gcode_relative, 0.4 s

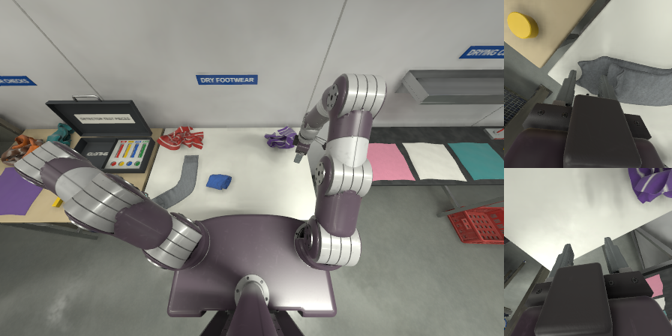R 470 -227 1014, 1 0 -100, 94 -35 1, 60. L 249 507 889, 8 7 -99, 59 -81 -1, 43. Base. Head 0 60. Camera 8 0 1689, 50 0 -87, 0 -100 0

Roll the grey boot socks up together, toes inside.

T1 G91 G1 X0.7 Y0.9 Z-0.1
T2 G91 G1 X-0.1 Y1.1 Z-15.3 A-6.8 B2.3 C-0.2 S43.3
